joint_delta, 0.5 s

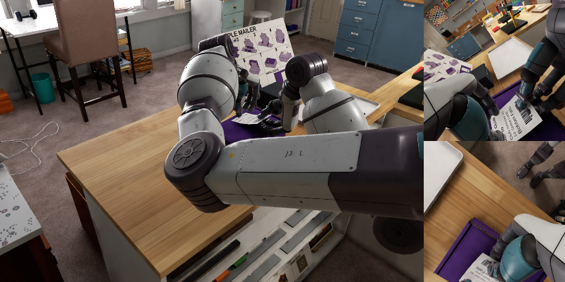R joints 31 -19 -5 118 -19 -112 173, 667 -94 108, 86 5 -51, -51 -2 -86, 0, tips 21 49 152, 29 64 153, 6 65 153. L joints 78 20 -62 79 83 -71 -37, 744 -87 116, 1 0 -100, -8 100 0, 30, tips 21 -32 153, 30 -83 155, 6 -83 154. Torso joints 531. Base. Camera 105 647 652, 61 -56 -57, -68 -74 0

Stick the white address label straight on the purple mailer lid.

R500500501500501501500501t502519493i500488495m500493496 L500498500498499501499499t500500500i500501500m500500500 B500500500
